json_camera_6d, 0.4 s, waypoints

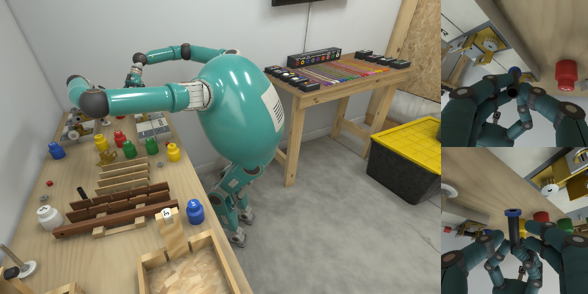R -479 -233 1182, -23 97 -11, 93 19 -32, 25, tips 0 -22 145, 12 20 147, -12 20 147. L -501 -210 1142, 33 19 92, -94 9 32, 5, tips 0 13 145, 12 -10 147, -12 -9 147. Base. Camera 1443, -7 -82 -57
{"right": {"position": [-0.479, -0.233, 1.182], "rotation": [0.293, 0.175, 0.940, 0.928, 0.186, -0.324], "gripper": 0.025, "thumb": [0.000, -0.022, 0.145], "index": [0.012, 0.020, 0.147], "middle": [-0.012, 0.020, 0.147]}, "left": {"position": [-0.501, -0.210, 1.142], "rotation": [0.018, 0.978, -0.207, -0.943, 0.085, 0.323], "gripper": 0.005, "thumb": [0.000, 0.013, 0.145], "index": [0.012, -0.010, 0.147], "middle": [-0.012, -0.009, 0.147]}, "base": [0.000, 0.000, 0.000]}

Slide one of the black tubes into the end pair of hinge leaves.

{"right": {"position": [-0.485, -0.211, 1.180], "rotation": [0.286, 0.172, 0.943, 0.930, 0.186, -0.316], "gripper": 0.024, "thumb": [0.000, -0.021, 0.145], "index": [0.012, 0.020, 0.147], "middle": [-0.012, 0.020, 0.147]}, "left": {"position": [-0.501, -0.210, 1.142], "rotation": [0.017, 0.978, -0.207, -0.943, 0.085, 0.323], "gripper": 0.000, "thumb": [0.000, 0.002, 0.141], "index": [0.012, -0.001, 0.144], "middle": [-0.012, -0.001, 0.143]}, "base": [0.000, 0.000, 0.000]}
